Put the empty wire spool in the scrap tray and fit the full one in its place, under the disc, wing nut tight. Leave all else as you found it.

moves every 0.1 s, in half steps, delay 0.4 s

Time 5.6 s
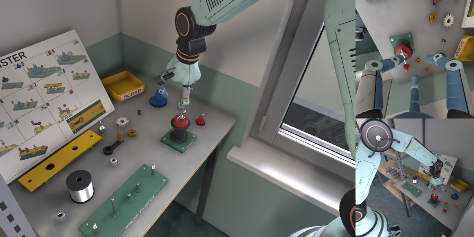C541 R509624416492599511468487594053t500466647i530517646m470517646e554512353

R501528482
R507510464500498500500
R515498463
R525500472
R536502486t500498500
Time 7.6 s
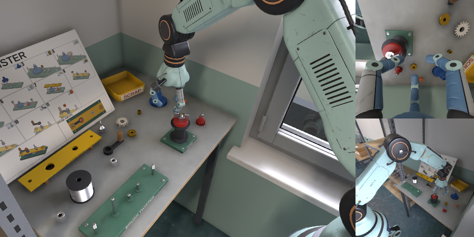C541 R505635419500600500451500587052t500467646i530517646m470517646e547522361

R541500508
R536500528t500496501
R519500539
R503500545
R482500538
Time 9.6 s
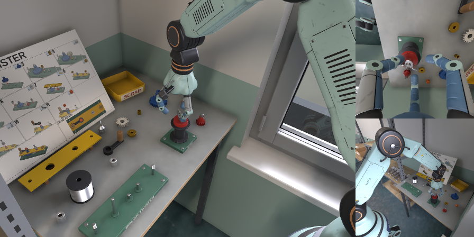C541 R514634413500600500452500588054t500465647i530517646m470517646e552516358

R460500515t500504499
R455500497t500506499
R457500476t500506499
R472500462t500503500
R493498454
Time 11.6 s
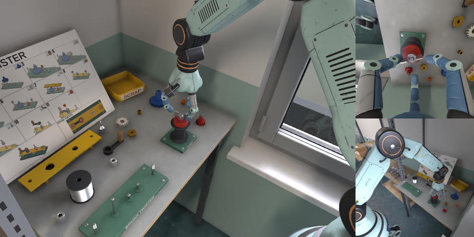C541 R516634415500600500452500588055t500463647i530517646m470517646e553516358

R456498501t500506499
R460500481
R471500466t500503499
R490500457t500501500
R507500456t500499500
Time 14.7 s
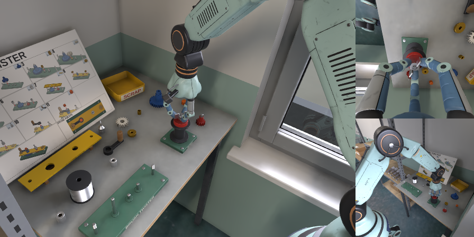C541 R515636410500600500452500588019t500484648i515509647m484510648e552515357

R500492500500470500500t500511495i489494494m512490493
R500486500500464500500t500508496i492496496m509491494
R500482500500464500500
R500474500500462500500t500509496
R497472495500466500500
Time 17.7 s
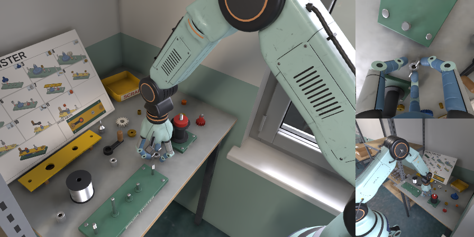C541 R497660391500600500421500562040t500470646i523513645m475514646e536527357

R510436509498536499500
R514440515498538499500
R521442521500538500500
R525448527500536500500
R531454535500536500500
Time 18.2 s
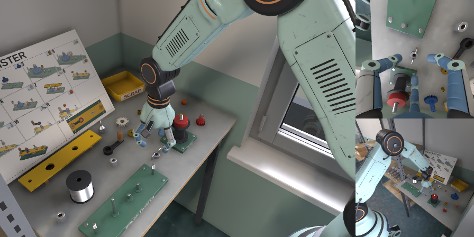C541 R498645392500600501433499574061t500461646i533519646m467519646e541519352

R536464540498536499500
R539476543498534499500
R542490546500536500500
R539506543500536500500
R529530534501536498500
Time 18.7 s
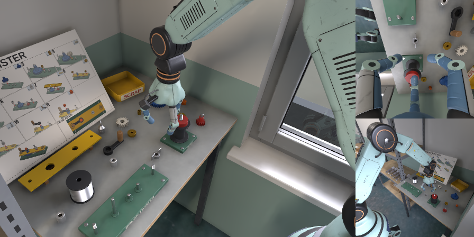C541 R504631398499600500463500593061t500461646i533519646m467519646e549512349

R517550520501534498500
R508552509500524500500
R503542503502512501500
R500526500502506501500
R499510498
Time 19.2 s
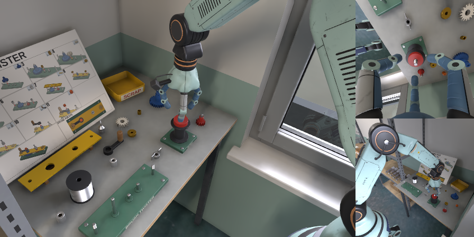C541 R514632409500600500499500600061t500461646i533519646m467519646e552514356

hold
hold
hold
R500502500t500511500i491495500m510494500
R498504499
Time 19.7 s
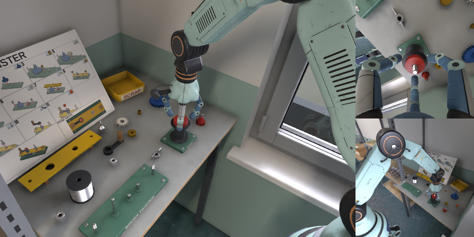C541 R515639410500600500508500600061t500461646i533519646m467519646e551517358

Rt500511500i490495500m510494500
Rt500501500i496498500m503498500
Rt500506497i491495496m511494495
R500498500t500517492i478487488m524486487
R500482500t500527486i467481478m535480477
R498462499
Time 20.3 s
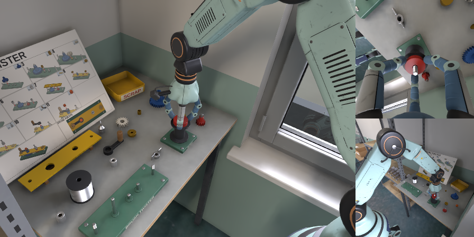C541 R515640410500600500508500600043t500472647i526515647m474515647e551517358

R500448500i467484480
R496446501498498499500
R470462510498492499500t500524488m534480478
R444486519500488500500
R428520524500484500500
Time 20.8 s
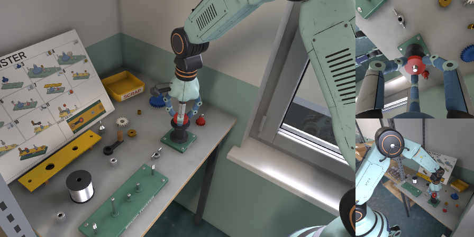C541 R515636410500600500508500600038t500474645i524512645m475514646e552515357

R425548525500482500500
R435572520500482500500
R449584516502482501500
R467592511502484501500
R481594507501484502500i467485480
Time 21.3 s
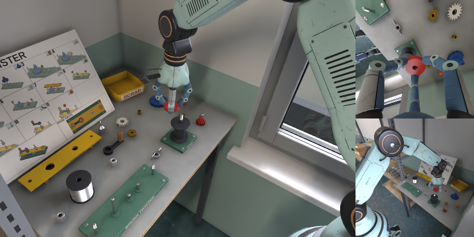C541 R502631414500600500498500600038t500474645i524512645m475514646e546521359

R493578502501488502500
R498556501500494500500
R500530500500498500500
R500512500
hold
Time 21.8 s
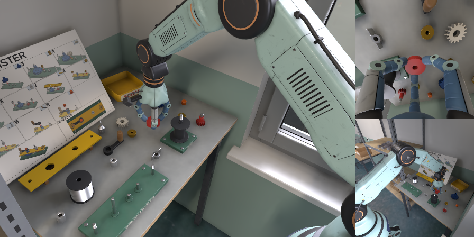C541 R492655417500600500483500598038t500475645i524513645m475514646e536538367

hold
hold
Ri467486480
Rt500513495i482492492m519489491
Rt500499500i500499500m501500500
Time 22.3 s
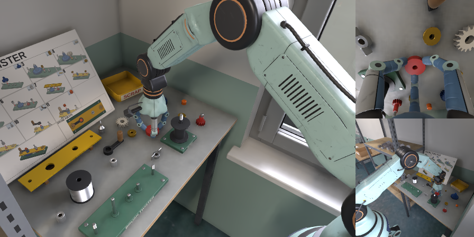C541 R492660417500600500481500598038t500475645i524513645m475514646e535541368

R500500500t500498500i502501500m498501500
Rt500496500i503502500m497502500
Rt500490500i508506500m492505500
Rt500476501i520513501m480512500
R500490500t500472501i523514501m477513500
R500476500t500480501m483510500
R501464498508500502500i509505500m492505500
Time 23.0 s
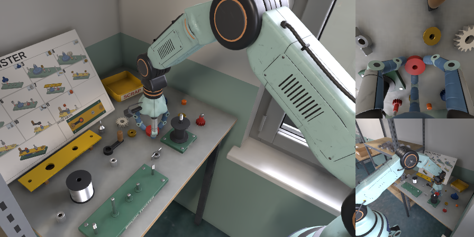C541 R492660417500600500481500598046t500470645i527515645m472516646e535541368

R503456497520498504500
R508454494527498508500t500499500
R511456493528498517500
R517458493527498523500
R528456490526498525500
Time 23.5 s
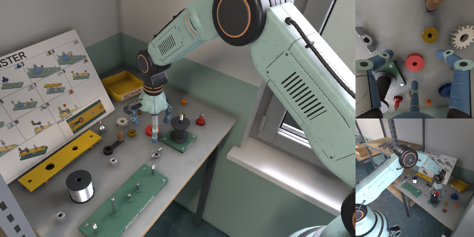C541 R492655417499600504481496598102t500441647i551529647m448530647e537534364

R536460484524498524500
R544466478523498526500
R553474478519500527500
R559484478514502529500
R559492476511504533500
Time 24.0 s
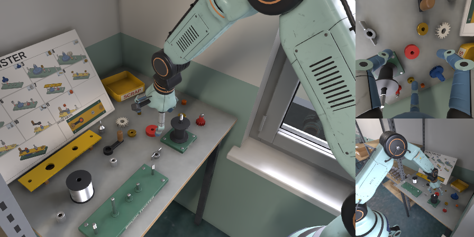C541 R496644416483595526482471594103t500440647i552530647m448530647e545519356

R558496476507504533500
R555498477505506533500
R553498476500508534500
R552500480498510533500
R547504483496510532500
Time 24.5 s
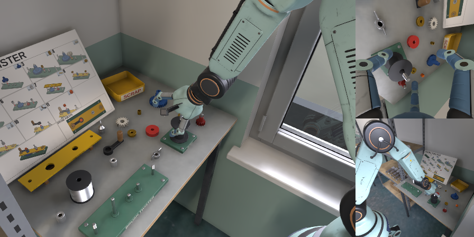C541 R511637409457580542495452587103t500440647i552530647m448530647e558508351

R533510489495508532500
R508518500496504528500
R493520508498500520500
R493514508499500510500
R497504503
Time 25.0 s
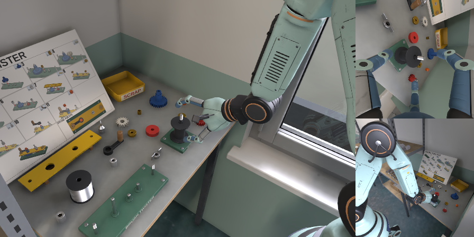C541 R523636404440566546516454587103t500440647i552530647m448530647e564510357

hold
hold
hold
R481516509
R463528518
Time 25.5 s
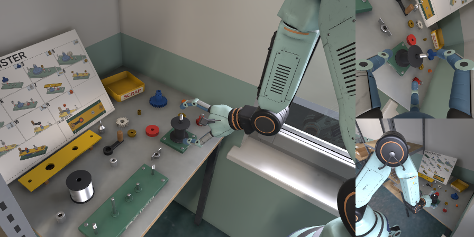C541 R523639404432557545524459588103t500440647i552530647m448530647e565517366

R456532522
R463526518
R480516511
R495506503
hold
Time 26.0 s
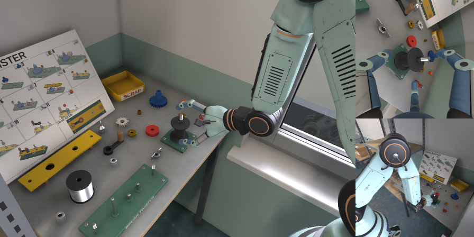C541 R518643407432557545524459588103t500440647i552530647m448530647e560522369

hold
Rt500513500m508495500
Rt500523501m517490500
Rt500522501m508495504
Rt500520500m507496504
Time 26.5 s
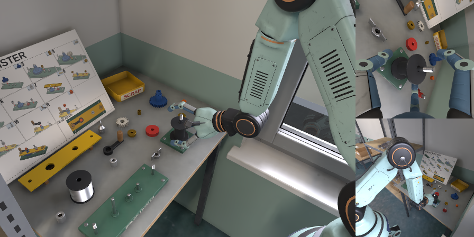C541 R514646409432557545524459588103t500440647i552530647m448530647e558524370

Rt500515499m507496503
Rm511494501
Rm512493500
Rm512493500
Rm512493499
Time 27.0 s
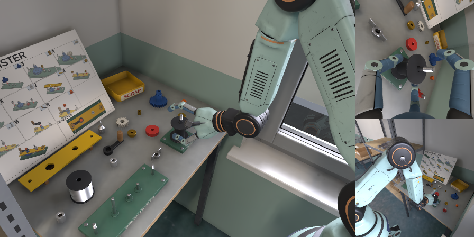C541 R514646409432557545524459588075t500469648i552530647m460523650e558524370

Rm513493498
Rm514492497
hold
R498494499t500501499
R496470499t500502499
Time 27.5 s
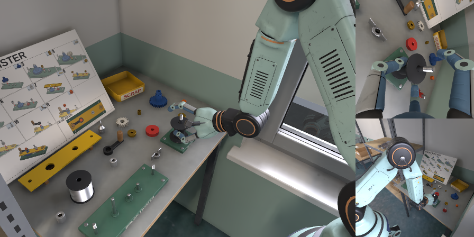C541 R514646409432557545524459588061t500475647i552530647m473516651e558524370

R496442499t500503499
R498420499t500504499
R498410499
R498406499
R496408501
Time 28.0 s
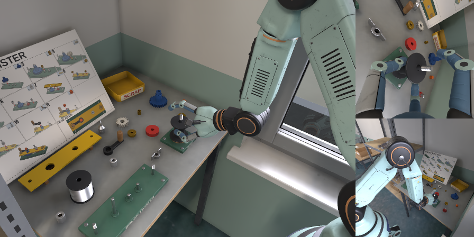C541 R514642409432557545524459588060t500475646i552530647m476515652e560519366

R491428508506502494500t500502500
R482452519514502488500t500503500
R459480544517504478500t500505499
R442502566516506474500t500508497
R431512577513508472500t500511496
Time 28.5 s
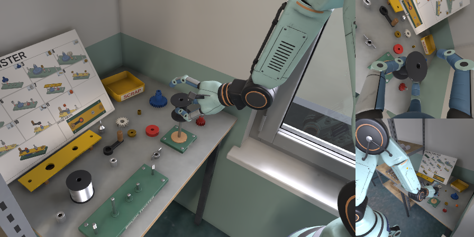C541 R514619409432558546524458588058t500474647i552530647m480516652e568503347

R427514582506508473500t500513495
R426514584501508475500
R426516584496508480500
R424516584489504488500
R431516583487502494500
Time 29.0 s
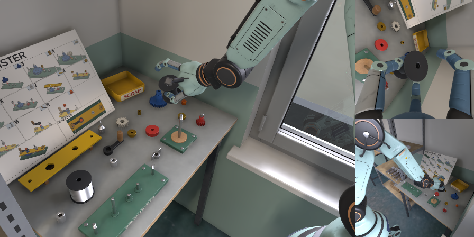C541 R503617423446563556518443581058t500474647i552530647m481516651e561505347

R441514576487500500500
R452512563488496505500
R454508555489494509500
R446510567488490513500
R436514581488484519500
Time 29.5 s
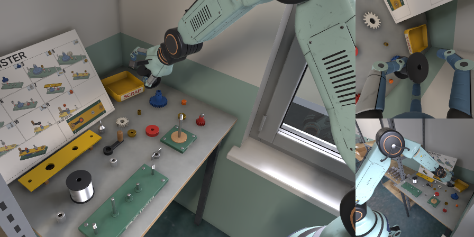C541 R484621445460574554512446583057t500477646i552530647m479518652e549519359

R437520583492478527500
R444522575495476530500
R460534555498480527500
R477550535500484521500
R490542518500492515500
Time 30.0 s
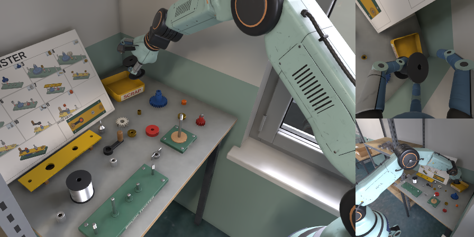C541 R469624463450576541510458590057t500477646i552530647m479518652e543538372

R496520507
R499504502501500502500
hold
hold
hold
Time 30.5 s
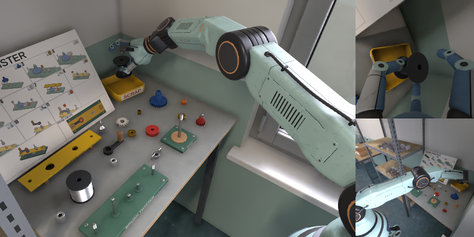C541 R459634476429565529504462593057t500477646i552530647m479518652e544568385

R498536501
R495572503
R495578503
R498562501
R498536499
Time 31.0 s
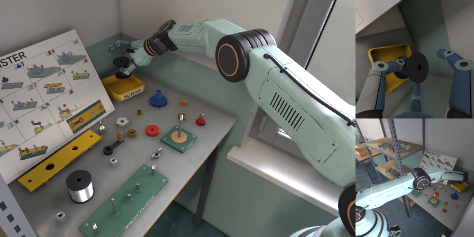C541 R459634476429564529504462592057t500477646i552530647m479518652e544569385

R500514500
R500502500
hold
hold
hold
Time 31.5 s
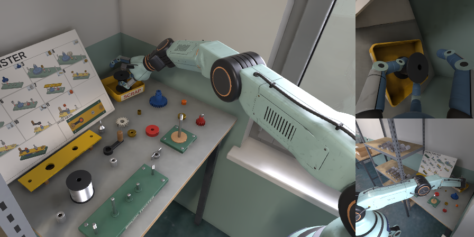C541 R458650476429564529504462592057t500478646i552530647m479518652e543584386

R500498500t500499501m504494499
Rt500499500m501500500
Rt500498500i502501500m498501500
R500500500t500497499i504502500m496502499
Rt500484500i509505500m489504497
R502498499t500475500i515509500m475510494
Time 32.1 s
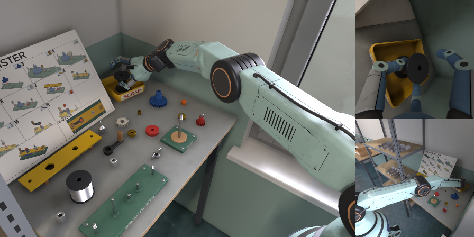C541 R458650476429564529504462592058t500476646i552530647m479519652e543583386

R514486496i510506500m480507496
R526474489i502501499m488503497
R536466486i495497500m497499499
R539462483499500498500t500499501i493496500
R532446472495498494500i492496500m501499500
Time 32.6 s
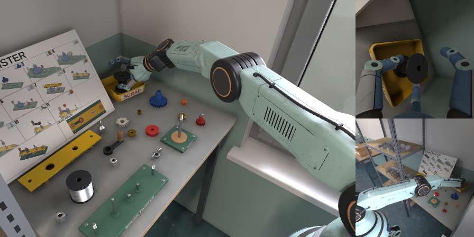C541 R458650476429564529504462592093t500456646i564537647m462525649e543580386

R522436456488496490500i492495500
R523452438483498487500i492495500
R525480424480498483500i492495500
R524496428478496483500i491495500
R522500436480494483500i492496500
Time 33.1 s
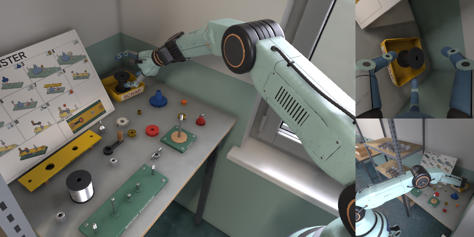C541 R467638470430566528503464593095t500450647i557533647m456526647e547556383

R523502423481494482500
R523502405479496479500
R521500391481494480500
R515500390482492478500
R507500389482490476500
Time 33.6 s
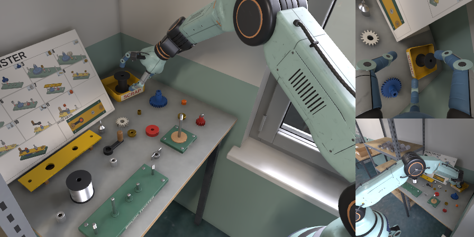C541 R473634453439577515496478598086t500450647i546526647m456525647e548542378

R498500391484488476500
R488500390488486478500
R481502390491486476500
R473502389495484475500
R467500394496482478500
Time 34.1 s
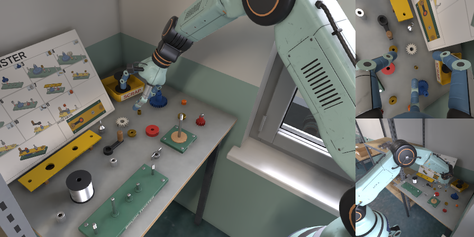C541 R478634422456590497487497599085t500450647i543525647m456525647e546527365

R461500396500480481500
R452500396501480482500
R445500400503484484500
R444502408505488489500
R452502423507484490500
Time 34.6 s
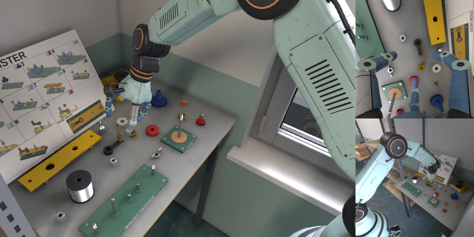C541 R473635392477596487473506596085t500450647i543525647m456525647e538522353

R459500437509482490500
R453500435511482491500
R449506428513484491500
R459522442511488491500
R474534463509494492500
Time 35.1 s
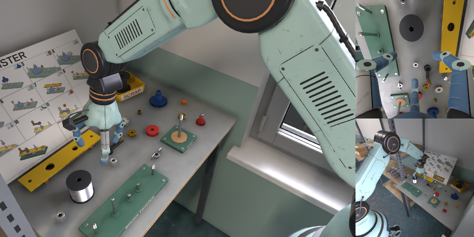C541 R461635370490599490461506592085t500450647i543525647m456525647e530523343

R488528484506498495500
R495512494
hold
hold
R502512501t500504500i496497500m504497500
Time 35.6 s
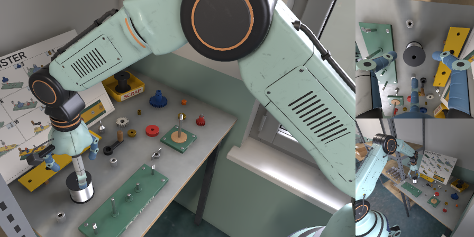C541 R450639356499600499450500587085t500450647i543525647m456525647e520528334

R502524499
R502534499t500505500i496497500m504497500
R502536501t500505500i496498500m504498500
R502532501t500505500i496498500m505498500
R500522500t500505500i496498500m505498500
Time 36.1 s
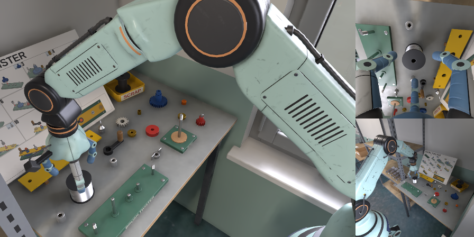C541 R450641355500600500450500587083t500451647i543525647m457525647e519530334

R500512500t500506500i496497500m505497500
R500506500t500506500i495497500m505497500
Rt500506500i495497500m505497500
Rt500506500i495498500m505497500
Rt500506500i495497500m505497500
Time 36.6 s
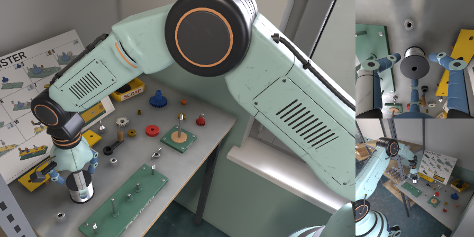C541 R450649355500600500450500587068t500459647i537521647m464521647e516534335

Rt500501500i495497500m500499500
Ri498499500
Rt500513496i486492495m516490494
Rt500525490i473484487m531483486
R500498500t500533484i464479477m539478476
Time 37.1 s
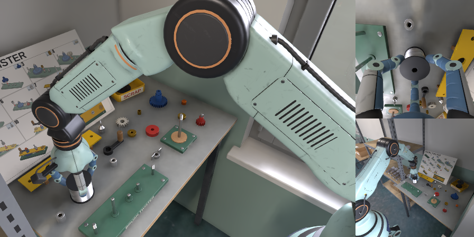C541 R450650355500600500450500587053t500467647i530517647m469518647e516534335

R500482500m538478477
R500460500t500530485
R505432506498506499500m536477477
R515410513498514499500t500529486
R533408529500518500500
R552420543500520500500
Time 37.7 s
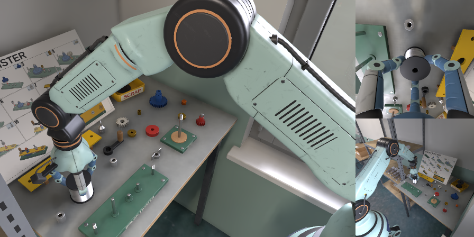C541 R450648355500600500450500587048t500470646i528516646m472518647e517532335

R568442558500520500500
R576464565501520498500
R581476571501520498500
R581480571501520498500
R581482571500520500500
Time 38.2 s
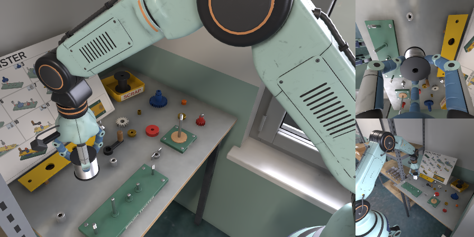C541 R457629361499600500461500592048t500470646i528516646m472518647e527521335

R581482571500518500500
R583482571501518498500
R582480569501520498500i463480477m536476477
R582482569501520498500
R583480571501520498500
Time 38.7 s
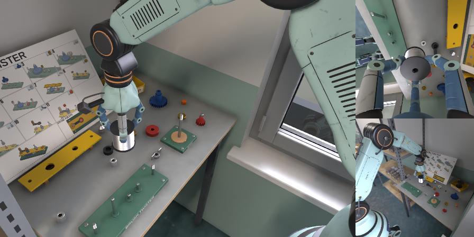C541 R480622381499600500481500598048t500470646i528516646m472518647e543511342

R583482571501520498500
R578484568502518501500
R561498552502514501500
R543512536501508498500
R520514517501504498500
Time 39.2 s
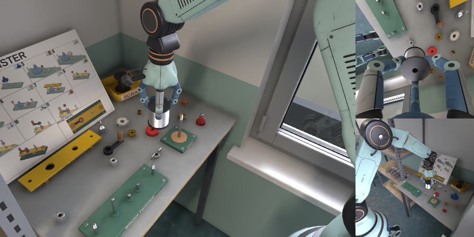C541 R500618398500600499497501600048t500470646i527516646m471518647e551508346

R505506506
hold
hold
hold
R500504500
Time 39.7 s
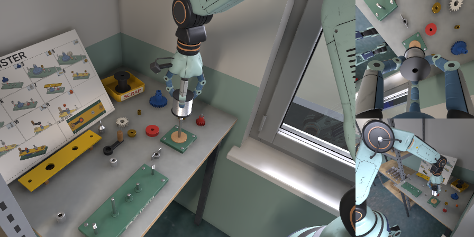C541 R515619410500600499508501600048t500470646i527516646m471518647e556509351

R501512498
R501514498
R500512500
R500510500
R500508500
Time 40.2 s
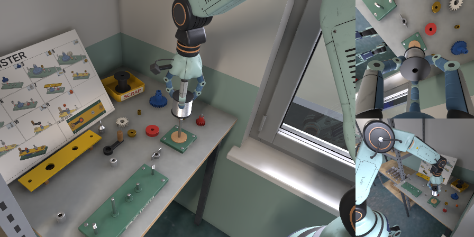C541 R515620410500600500508500600048t500470646i527516646m471518647e556509351

hold
R501498498
R501498498
hold
hold
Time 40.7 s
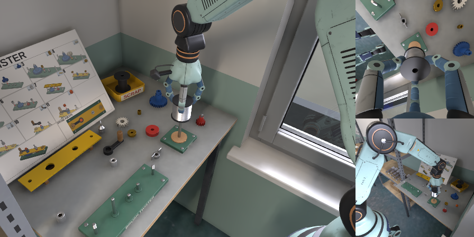C541 R515624410500600500508500600048t500470646i527516646m471518647e555511352

hold
hold
R501496498
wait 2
R501524498
R501552498
R501572498
R499574496
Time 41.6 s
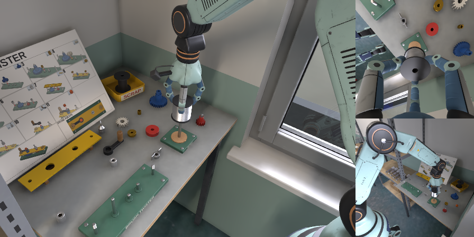C541 R515624410500600500508500600048t500470646i527517646m471518647e555510352

R499566496
R501554496
R501534496
R501514496t500528487i464480477
hold
